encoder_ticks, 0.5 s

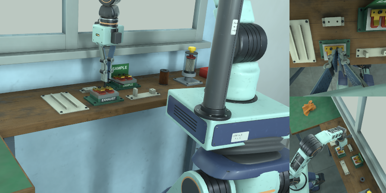R joints -8 30 30 110 -21 45 -155, 421 244 87, 1 0 -100, 42 -91 1, 4. Torso joints 316. Camera -705 610 454, 85 -40 -35, -39 -92 8
1955,2387,2388,3296,1807,2565,281,4,316

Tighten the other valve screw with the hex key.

1818,2370,2224,3283,1920,2554,927,0,316
